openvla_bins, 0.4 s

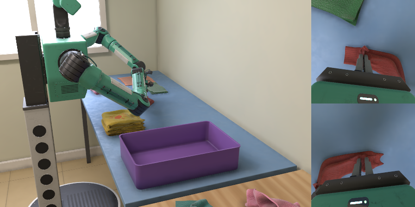R -81 11 2091, 14 95 28, -42 32 -85, 12. L -82 -54 2265, 15 90 40, 52 28 -81, 3. Base. Camera 740, -2 -94 -34

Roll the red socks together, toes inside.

126 129 124 127 128 127 54 128 128 128 128 128 128 0 128 128 128
